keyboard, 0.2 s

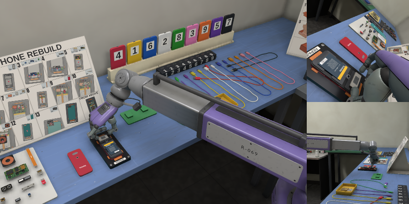R -151 824 804, -1 100 -2, -81 -2 -58, 18, tips 17 21 105, 17 74 105, 6 36 87, -9 32 78, -18 32 70. Base. Camera 851, 2 63 78, 100 -3 0

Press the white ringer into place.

> a1 f4
